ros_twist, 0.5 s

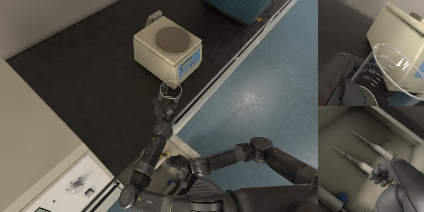R 211 236 109, -21 -2 -98, 66 73 -16, 64, tips 15 8 125, 21 86 126, 4 86 125, -12 87 122, -26 84 110. L 568 262 259, 70 -61 -36, -66 -75 0, 96, tips 15 12 123, 21 -104 125, 4 -101 125, -12 -98 122, -28 -97 106. Camera 43 405 1114, 48 -9 -87, -6 -100 8

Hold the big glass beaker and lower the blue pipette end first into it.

right_twist: {linear: {x: -0.066, y: 0.027, z: -0.110}, angular: {x: 0.00, y: 0.01, z: 0.00}}
right_gripper: {position: 0.064}
right_thumb: {thumb_x: 0.000, thumb_y: 0.000, thumb_z: 0.000}
right_index: {index_x: 0.000, index_y: 0.000, index_z: 0.000}
right_middle: {middle_x: 0.000, middle_y: 0.000, middle_z: 0.000}
right_ring: {ring_x: 0.000, ring_y: 0.000, ring_z: 0.000}
right_little: {little_x: 0.002, little_y: -0.008, little_z: 0.002}
left_twist: {linear: {x: 0.000, y: 0.000, z: 0.000}, angular: {x: 0.00, y: 0.00, z: 0.00}}
left_gripper: {position: 0.084}
left_thumb: {thumb_x: 0.000, thumb_y: 0.002, thumb_z: 0.000}
left_index: {index_x: 0.002, index_y: 0.002, index_z: 0.000}
left_middle: {middle_x: 0.000, middle_y: 0.000, middle_z: 0.000}
left_ring: {ring_x: -0.001, ring_y: 0.002, ring_z: 0.000}
left_little: {little_x: 0.000, little_y: 0.000, little_z: 0.000}
